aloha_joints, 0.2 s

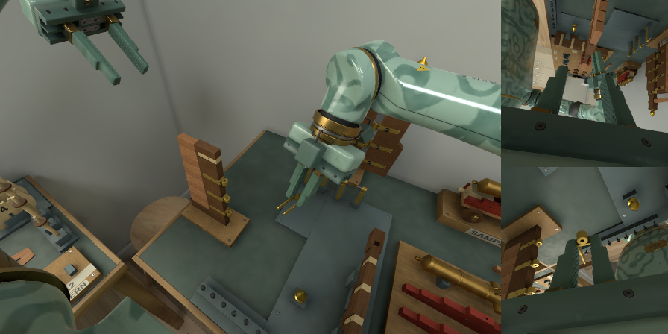R joints 108 3 -91 80 -96 106 66, 429 77 173, -34 14 -93, -38 -93 0, 16. L joints 95 82 -47 97 -92 137 71, 386 371 357, -5 -70 -71, 100 -7 0, 40. Torso joints 238. Base. Camera 181 39 486, 62 34 -71, 48 -88 0
[1.653, 1.438, -0.824, 1.686, -1.614, 2.396, 1.235, 0.36, 1.890, 0.045, -1.580, 1.396, -1.681, 1.845, 1.147, 0.14, 0.238, 0.000, 0.000, 0.000]

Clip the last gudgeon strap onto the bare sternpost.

[1.654, 1.438, -0.824, 1.687, -1.614, 2.396, 1.235, 0.36, 1.874, 0.071, -1.504, 1.491, -1.706, 1.766, 1.543, 0.00, 0.238, 0.000, 0.000, 0.000]
